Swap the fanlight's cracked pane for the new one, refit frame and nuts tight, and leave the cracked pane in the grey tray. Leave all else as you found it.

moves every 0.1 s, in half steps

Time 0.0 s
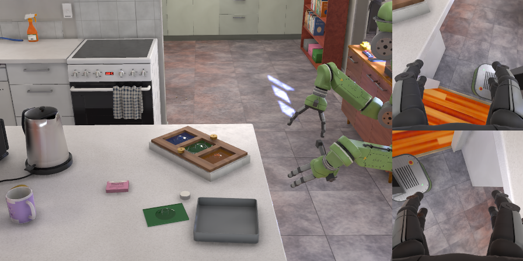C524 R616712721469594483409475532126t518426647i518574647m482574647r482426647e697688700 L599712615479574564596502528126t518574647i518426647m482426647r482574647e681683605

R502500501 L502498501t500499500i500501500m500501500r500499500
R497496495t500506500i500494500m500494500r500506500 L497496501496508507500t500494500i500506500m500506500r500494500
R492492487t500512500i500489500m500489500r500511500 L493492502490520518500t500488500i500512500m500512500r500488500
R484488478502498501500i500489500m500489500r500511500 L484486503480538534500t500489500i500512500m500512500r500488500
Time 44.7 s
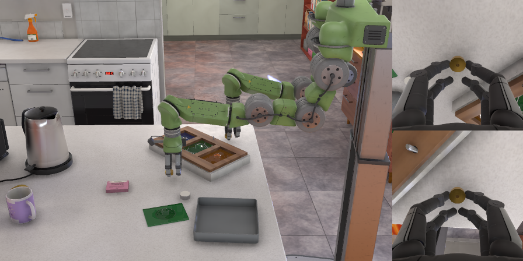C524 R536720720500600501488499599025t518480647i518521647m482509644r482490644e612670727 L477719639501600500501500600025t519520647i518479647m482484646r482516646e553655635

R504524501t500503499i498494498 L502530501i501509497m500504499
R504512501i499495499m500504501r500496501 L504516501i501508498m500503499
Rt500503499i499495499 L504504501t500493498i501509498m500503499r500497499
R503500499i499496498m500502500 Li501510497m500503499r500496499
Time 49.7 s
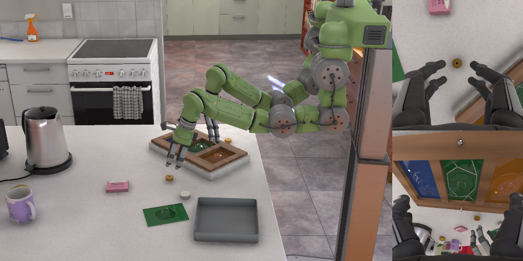C524 R499701689467594490565515426126t518406634i518600631m482600631r482400631e584680715 L477707639465594502501498600045t518531647i518470647m482470647r482530646e574665634

Rt500492493
hold
hold
hold
Lt500502500i500498500m500497500r500503500
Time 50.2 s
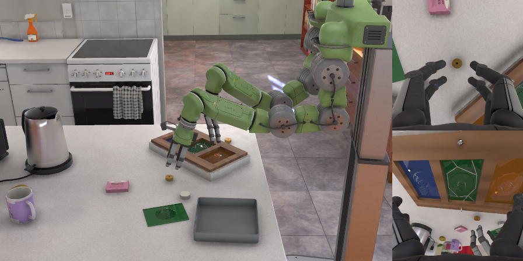C524 R499701689467594490565515426126t518399627i518602629m482602629r482398629e584680715 L477707639465594502501498600045t518531647i518470647m482470647r482530646e574665634

Lt500512503i500487503m500487503r500513503
Lt500524503i500472503m500472503r500528503
Lt500535500i500463500m500463500r500537500
Lt500532497i500468497m500468497r500532497
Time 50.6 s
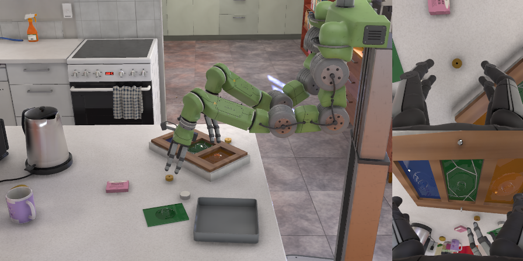C524 R499701689467594490565515425126t518399627i518602629m482602629r482398629e584680715 L477707639465594502501498600105t518560650i518439650m482439650r482561649e574665634

hold
hold
hold
hold
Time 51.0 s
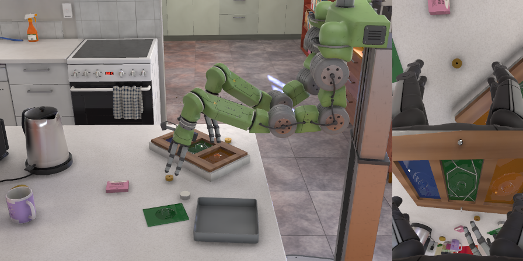C524 R499701689467594490565515425126t518399627i518602629m482602629r482398629e584680715 L477707639465594502501498600126t518574647i518426647m482427647r482573647e574665634

R504504501501500496500t500506505i500494504m500494504r500507504 L494498500498506499500t501489500i500505500m500505500r500494500
R502510501504500489500t500511510i500488508m500488508r500513508 L485498499497510501500t501487500i500511500m500511500r500488500
R500518500504500480500t500511509i500488508m500487508r500513508 L481498500495514503500m500511500r500488500
R498524499507500473500t500512509i500489507m500489507r500512508 L484500499495512503500t500493499i500510499m500511499r500489499
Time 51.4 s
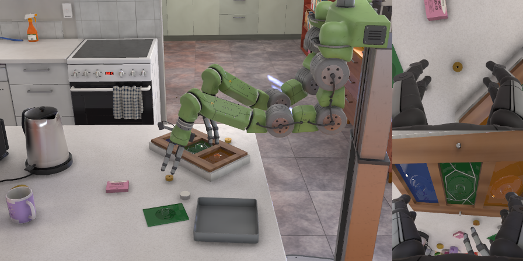C524 R499704689476597493566511426126t518409636i518591636m482591636r482410636e581678714 L473707639465594502509501600108t519562647i518437647m482437647r482562647e571665634

R499528502510500472500i500491505m500492505r500503502 L489498501497508501500t500494500i500510500m500511500r500489500
R500528500510500472500t500502501i500496502m500497502r500503502 Li500510500m500511500r500488500
R502528501508500477500t500505502i500489505m500490504r500509504 Lt500495500i500510500m500505500r500494500
R504526501506500481500t500501501i500499501m500498501r500503502 Lt500494500i500503500m500504500r500495500
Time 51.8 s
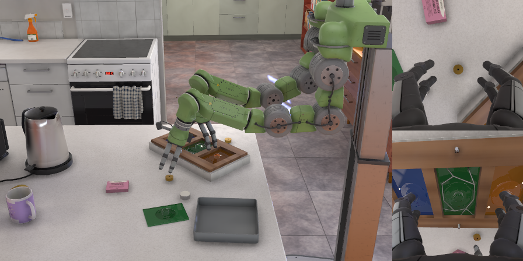C524 R499711689495600499568503426126t518416640i518582641m482582641r482417640e573671712 L472707639465594502511501599090t519555647i518448647m482448647r482551647e570664634

R504524501504500487500t500505503i500493504m500492504r500507504 Lt500493500i500503500m500504500
R504524501501500492500t500512505i500482507m500481507r500518507 Lt500501500i500504500m500506500r500494500
R501518503t500499500i500502500m500502500r500499500 Lt500494500i500518499m500518499r500483499
R501512503t500496498i500506497m500507497 Lt500499500i500502500m500501500r500501500
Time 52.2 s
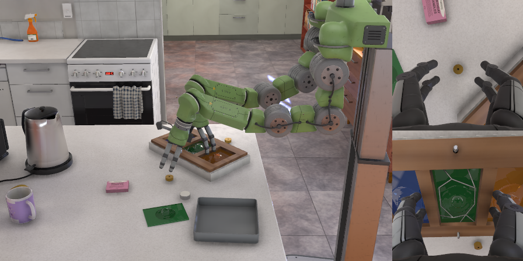C524 R499715689500600500568500426126t518421643i518577644m482576644r482423644e570670711 L472707639465594502511501599076t519550647i518458647m482458647r482541646e570664634

Ri500511495m500511495r500490496 Lt500493500i500507500m500506500r500495500
Ri500505497m500505497 Lt500500499i500492500m500492500r500509500
Rm500502499r500498499 Lm500494500
Lt500502500r500506500
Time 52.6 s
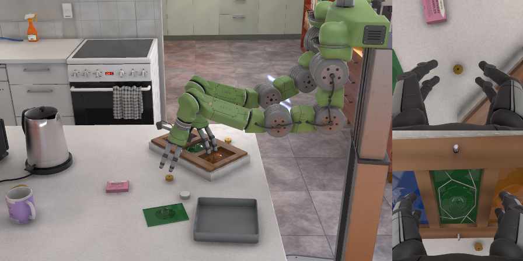C524 R499716689500600500568500426126t518416641i518584640m482584640r482416641e571671711 L472707639465594502511501599079t519548646i518453647m482453647r482547646e570664634

Rt500507505i500497502m500498502r500505503 Lt500497500i500503497m500504497r500496497
R504500501t500513506i500491505m500492505r500510506 Lt500491494i500511490m500511489r500488490
Ri500488506m500488506r500513505 Lt500487488i500512488m500512488r500487487
Rt500509503i500488505m500487505r500513504 Lt500488486i500513487m500512487r500488487
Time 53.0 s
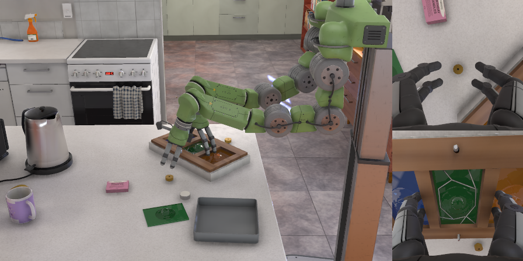C524 R499716689500600500568500426126t518426646i518577645m482577645r482426646e571671711 L472707639465594502511501599057t519537638i518464637m482464637r482535636e570664634

Rt500493497i500490502m500490502r500505501 Lt500489489i500511491m500511492r500489492
Rt500497499i500496502m500495502r500508503 Lt500493495i500509496m500509496r500496497
R501498503t500508503i500483506m500483506r500524507 Li500502498m500503498r500497499
R501498503t500520505i500468507m500467507r500540507 Lt500497500i500503500m500503500r500497500
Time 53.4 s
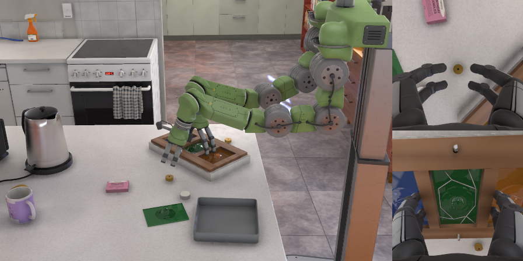C524 R499716689500600500568500426126t518426646i518574646m482574646r482426646e571671711 L472707639465594503511501599039t519529631i518473631m482473631r482528631e570664634

Rt500522505i500463506m500462506r500544506 Lt500500502i500503499m500503499r500497499
R502496501t500519504i500462506m500461506 Li500511497m500510497r500490497
R502492501m500462506 Lt500497499i500501500m500501500r500499500
R502482501i500463506
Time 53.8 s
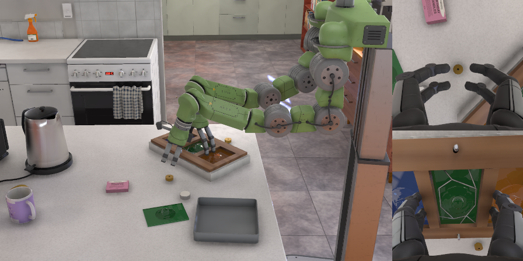C524 R499715689500600500568500426126t518426646i518573646m482573646r482427646e571671711 L472707639465594502511501599032t519527632i518479629m482479629r482522630e570664634

R504474501
R504470501
R504468501
R504472501 Lm500499500
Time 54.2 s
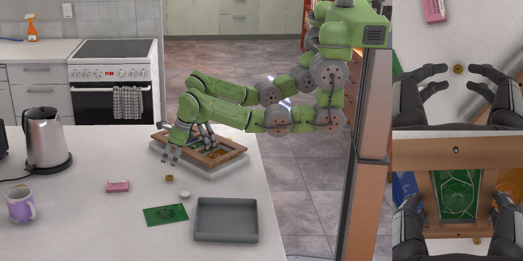C524 R499710689500600500568500426126t518426646i518573646m482573646r482427646e570668711 L472707639465594503511501599033t519525631i518475630m482476630r482525631e570664634

R502478501
R501488503
hold
hold
R504496501
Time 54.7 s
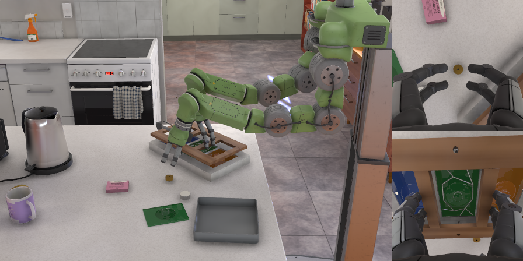C524 R499708689500600500568500426126t518426646i518573646m482573646r482427646e570667711 L472707639465594502511501599033t519525630i518475630m482475630r482525631e570664634

hold
hold
R505496510500498500500
R505494523500496500500 L505498504
R506492544500492500500 L509498516498504499500
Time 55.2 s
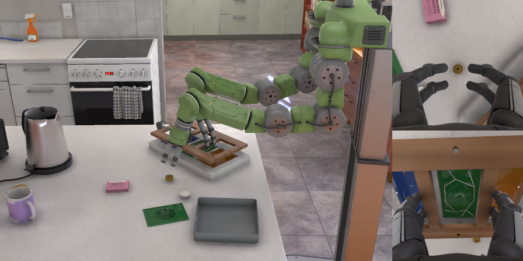C524 R499708691500600500569500428126t518426646i518573646m482573646r482427646e570667712 L473707639465594503511501599033t519525630i518475630m482475630r482525631e570664634

R508490564502486501500 L516496533498508499500
R511488582500484500500 L528496562501512498500
R512488590500482500500 L540496589501518498500
R511486594500482500500 L547496606501522498500
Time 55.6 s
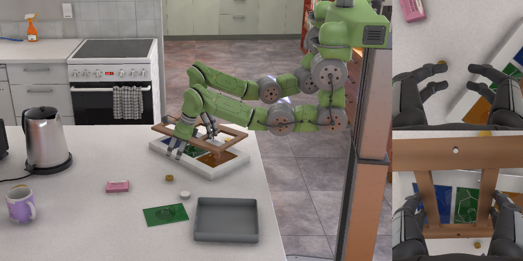C524 R500706708500600500577500437126t518426646i518573646m482573646r482427646e573667719 L478706653466594506521502598033t519525630i518475630m482475630r482525631e573665637

R511486592500480500500e514478540 L549496613501524498500e511502516
R509486592500480500500e507482523 L550496616501526498500e516504528
R509488592502482501500 L550496614501526498500
R511490592502482501500 L550500608503524499500
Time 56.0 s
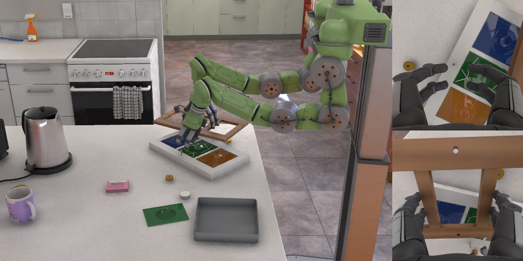C524 R502704727500600500585500448126t518426646i518573646m482573646r482427646e576665727 L488706677469594511538502592033t519525630i518475630m482475630r482525631e578665643

R510486590502482501500 L543496599503522499500
R511486582500484500500 L533498572503516499500
R510488571500486500500 L523498546503510499500
R506490551502490501500 L512498521
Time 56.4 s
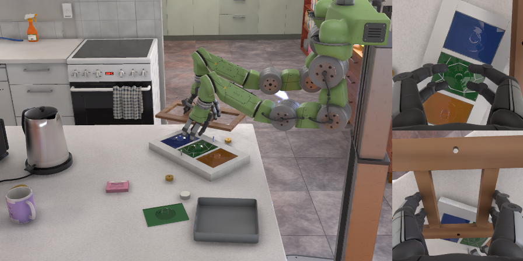C524 R503702744500600500591500458126t518426646i518573646m482573646r482427646e577662734 L494706691471594515547500588033t519525630i518475630m482475630r482525631e579665647

R505494529503492499500
R503494511
Re501488503 L501498496
hold
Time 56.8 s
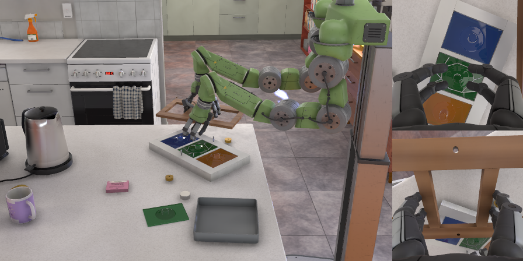C524 R504702746500600500592500461126t518426646i518573646m482573646r482427646e577661736 L494706691471594516547500588033t519525630i518475630m482475630r482525631e579665647

hold
hold
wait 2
L501498496
R503496497
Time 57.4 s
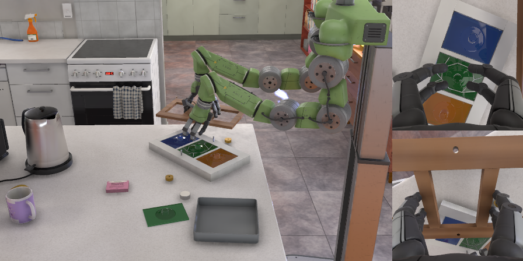C524 R504702746500600501592500460126t518426646i518573646m482573646r482427646e577661736 L494706691471594516547500588033t519525630i518475630m482475630r482525631e579665647

hold
hold
hold
L504510499
L504522499
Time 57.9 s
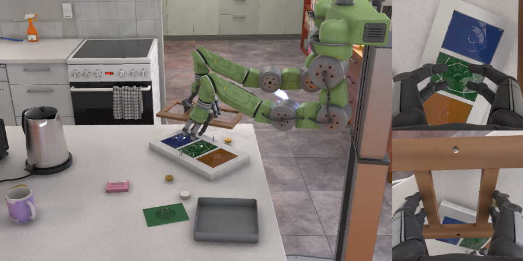C524 R504702746500600501592500460126t518426646i518573646m482573646r482427646e577661735 L494707691471594516547500588033t519525630i518475630m482475630r482525631e580665647

L504534499
L503538499
L503538497
L503532497
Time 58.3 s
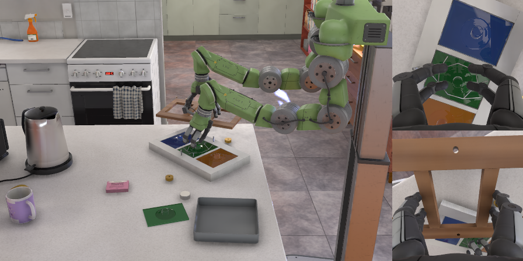C524 R504702746500600501592500460126t518426646i518573646m482573646r482427646e577661735 L494715691471594516547500588033t519525630i518475630m482475630r482525631e580668646

L504524499
L503514499
hold
L503500499
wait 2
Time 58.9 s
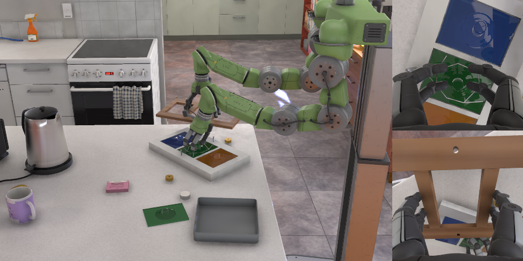C524 R504702746500600501592500460126t518426646i518573646m482573646r482427646e577661735 L494718691471594516547500588033t519525630i518475630m482475630r482525631e581669646

L503500499t500497500i500503500m500503500r500497500
L503502499t500492500i500508500m500508500r500492500
Lt500488500i500512500m500512500r500488500
Li500511500m500511500r500489500
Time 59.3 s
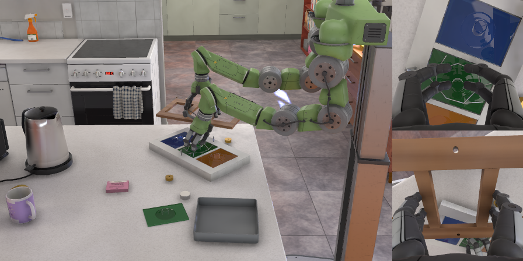C524 R504702746500600501592500460126t518426646i518573646m482573646r482427646e577661735 L494718691471594516547500588016t519515631i518484631m482483631r482518631e581669646

Lt500503499i500501499m500501499r500499499
Lt500505499i500500498m500502497r500497497
L503500499t500502498i500502496m500506495r500494495
Li500504497
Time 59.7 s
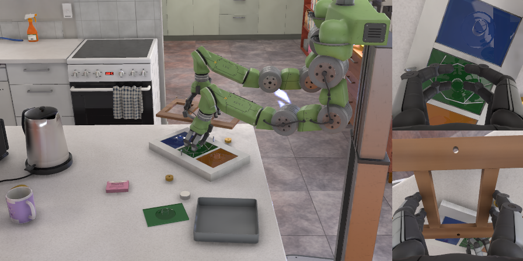C524 R504702746500600501592500460126t518426646i518573646m482573646r482427646e577661736 L494718691471594516547500588015t519518629i518486628m482483630r482517630e581669646

L503496499t500495499i500506498m500509497r500491497
R503496499 L503494499m500509497r500491497
L503490499
L503484499
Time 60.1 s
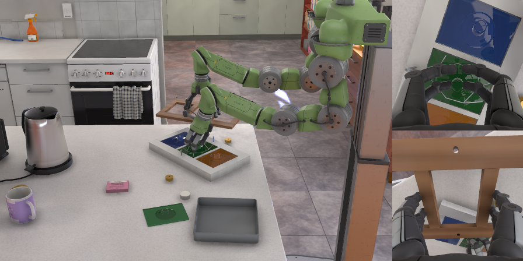C524 R503702746500600501592500460126t518426646i518573646m482573646r482427646e577661736 L494718691471594516547500588006t519513628i518491627m482483631r482517631e581669646

L503466499
L503450499
L502446501
L503456499
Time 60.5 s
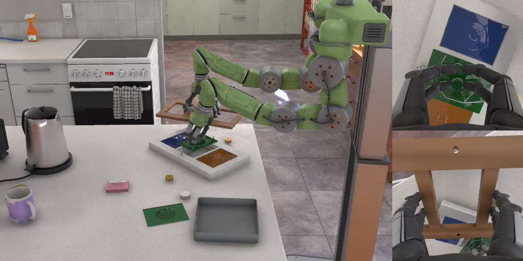C524 R503702746500600501592500460126t518426646i518573646m482573646r482427646e577661736 L494710691471594516547500588006t519513628i518491627m482483631r482517631e581667646

L503472499
hold
hold
hold
hold
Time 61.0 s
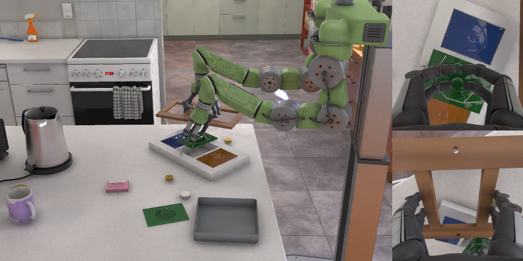C524 R503702746500600501592500460126t518426646i518573646m482573646r482427646e577661736 L494707691471594516547500588006t519513628i518491627m482483631r482517631e580665647

hold
hold
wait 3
L502496488500498500500
L501496471500494500500
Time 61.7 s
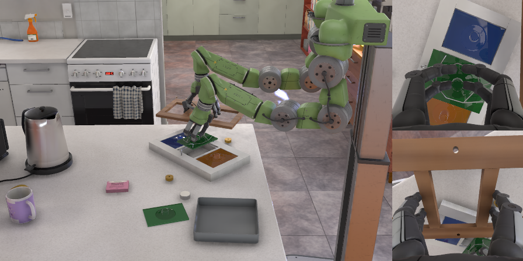C524 R503702746500600501592500460126t518426646i518573646m482573646r482427646e577661736 L494707690470594516546500589006t519513628i518491627m482483631r482517631e580665646

L503496442500486500500
L506496418500480500500
L509496398500474500500e523512468
Re499492502 L510496387500472500500e523522470
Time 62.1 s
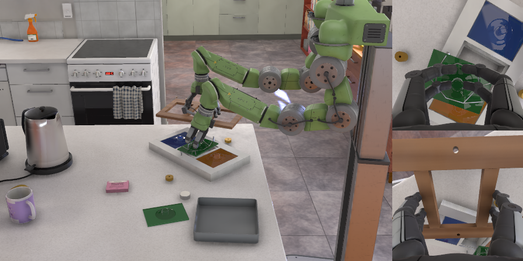C524 R503702746500600501592500460126t518426646i518573646m482573646r482427646e577661736 L495707672468594512533499595006t519513628i518491627m482483631r482517631e585667641

L511496384498472499500e520520471
L512496382498472499500e522510473
L510498381498472499500e521506475
L511496379498472499500
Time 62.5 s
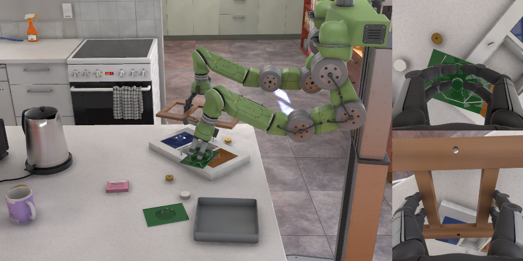C524 R503702746500600501592500460126t518426646i518573646m482573646r482427646e577660735 L496707648466594505513499599006t519513628i518491627m482483631r482517631e591670635

L510496377498472499500
L510496375498472499500
L510496375498472499500
L513496374500472500500
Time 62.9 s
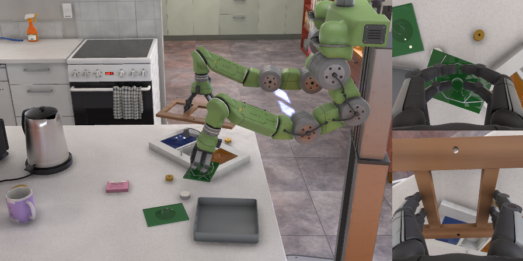C524 R503702746500600501592500460126t518426646i518573646m482573646r482427646e577660736 L498707622466594499494499600006t519513628i518491627m482483631r482517631e593670630

L520498372500472500500
L529498375498472499500
L539496378498472499500
L546494381498472499500
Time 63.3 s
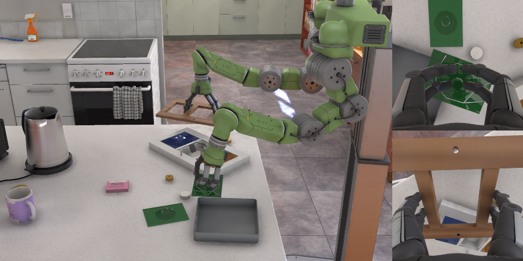C524 R503702746500600501592500460126t518426646i518573646m482573646r482427646e577660736 L504707596467594493474498597006t519513628i518491627m482483631r482517631e594670626

L549496384498470499500
L548496389498472499500
L544496399498474499500
L541496410498476499500
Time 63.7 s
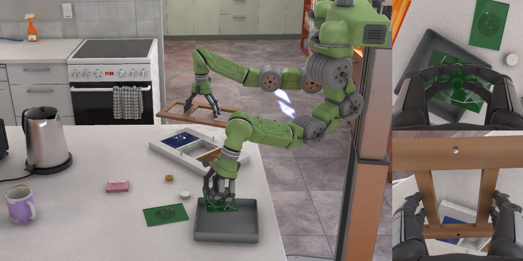C524 R503702746500600501592500460126t518426646i518573646m482573646r482427646e577660736 L513707573469594487456499590006t519513628i518491627m482483631r482517631e595669623

L535496438498482499500
L530494468498488499500
L518494489
L509494499
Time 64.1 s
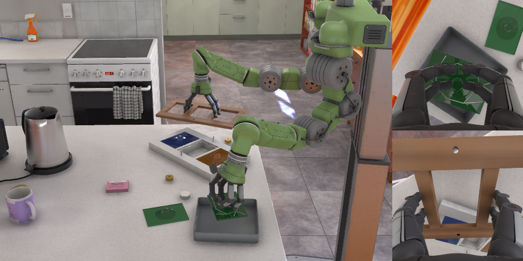C524 R503702746500600501592500460126t518426646i518573646m482573646r482427646e577660735 L518707566470594484450499586006t519513628i518491627m482483631r482517631e596669621

hold
Le488524492
Le488524492
hold
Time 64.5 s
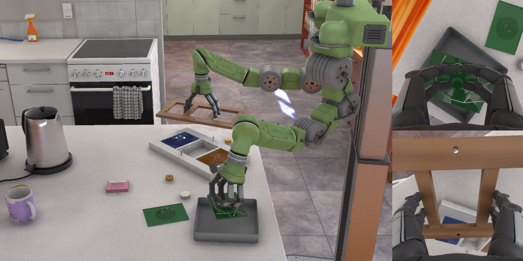C524 R503702746500600501592500460126t518426646i518573646m482573646r482427646e577660736 L518707566471594484450499586006t519513628i518491627m482483631r482517631e595671621

hold
hold
hold
hold
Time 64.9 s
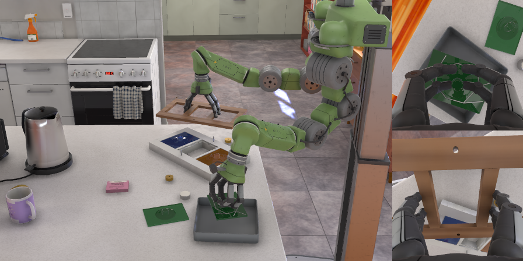C524 R503702746500600501592500460126t518426646i518573646m482573646r482427646e577660735 L518707566471594484450499586006t519513628i518491627m482483631r482517631e595671621

L503510503
L503526505499500502500
L503548505
L503558503497500501500
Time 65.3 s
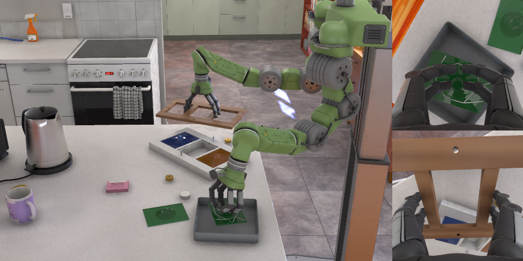C524 R503702746500600501592500460126t518426646i518573646m482573646r482427646e577660735 L518715567470594483450499586006t519513628i518491627m482483631r482517631e597673622

L503556503
L503544503
L504526501
L504512501
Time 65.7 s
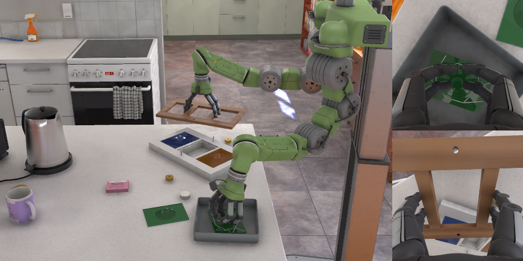C524 R503702746500600501592500460126t518426646i518573646m482573646r482427646e577660735 L518724567470594483450500587006t519513628i518491627m482483631r482517631e598677623

hold
hold
hold
L502498501
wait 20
Li500499501m500508496r500492496
L504498501t500504501i500494502m500502498r500497498
Lt500509502i500487503m500495499r500505499
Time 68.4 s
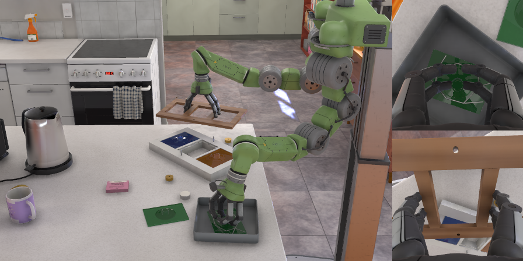C524 R503702746500600501592500460126t518426646i518573646m482573646r482427646e577660736 L518724567470594482450500586007t519514629i518490627m482483631r482517631e598677623

Lt500511502i500485503m500492500r500508500
Lm500492500r500508500
L502496501
L502486501m500498500
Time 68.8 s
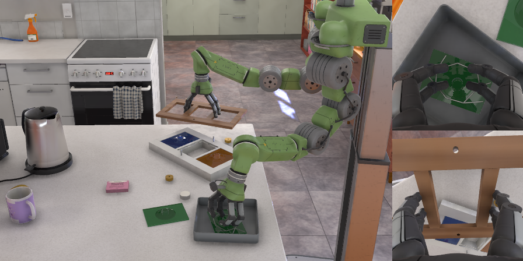C524 R504702746500600501592500460126t518426646i518573646m482573646r482427646e577660736 L518724567470594482450500586032t519524631i518476630m482475630r482525631e598677623

L502472501
L497450501500502500500
Re497496501 L490438505501506498500e479490487
L468440513501518498500
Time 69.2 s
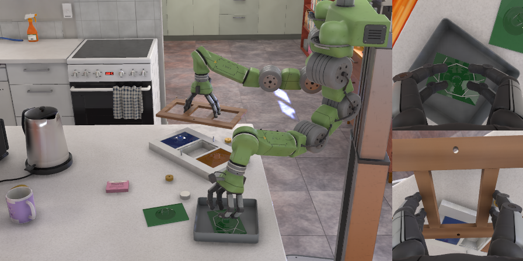C524 R504702746500600501592500460126t518426646i518573646m482573646r482427646e577660735 L517715567470594483451500587033t519525631i518476630m482475630r482526631e596675622

L446454518501530496500
L417472527503546497500
L396486533503558497500
L384496537503564499500
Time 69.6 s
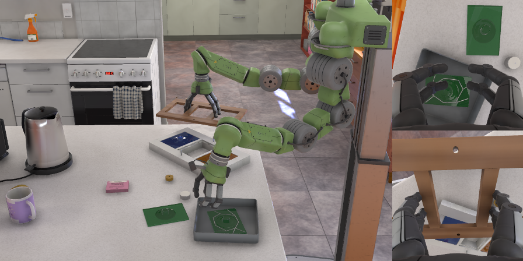C524 R504702746500600501592500460126t518426646i518573646m482573646r482427646e577660735 L501709573469595493479500598033t519525631i518475630m482475630r482526631e583670615

L380498538501566503500
L382498538502564507500
L391496537501560509500
L418498530499546508500
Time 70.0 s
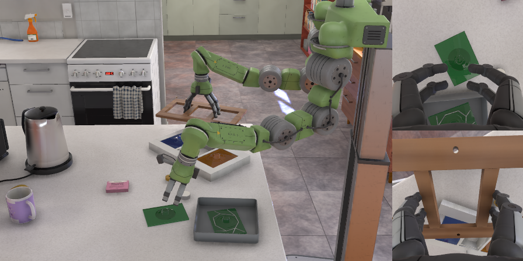C524 R503702746500600501592500460126t518426646i518573646m482573646r482427646e577660735 L476709580468594509524499597033t519525631i518475630m482475630r482526631e565664609

L447498520500532506500
L477498511501516504500
L494498504
hold
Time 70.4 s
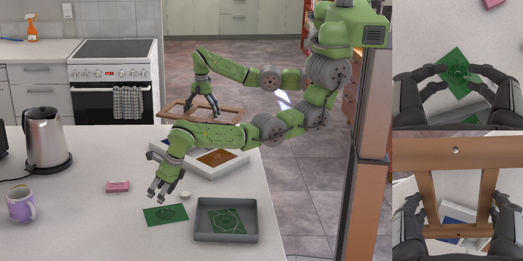C524 R503702746500600501592500460126t518426646i518573646m482573646r482427646e577660735 L468709583467593514538499592033t519525631i518475630m482475630r482526631e559661607

hold
hold
hold
Rt500519505m500464506r500544506
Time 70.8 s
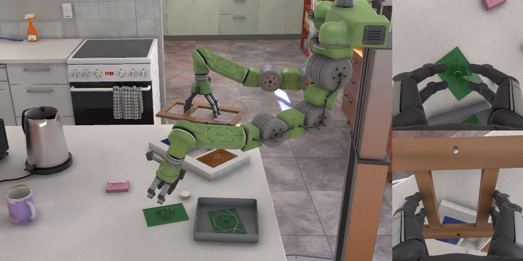C524 R503702746500600501592500460126t518426646i518573646m482573646r482427646e577660735 L468709583467593514538500593033t519525631i518475630m482475630r482526631e559661607

L503498503
hold
hold
hold
L502506501
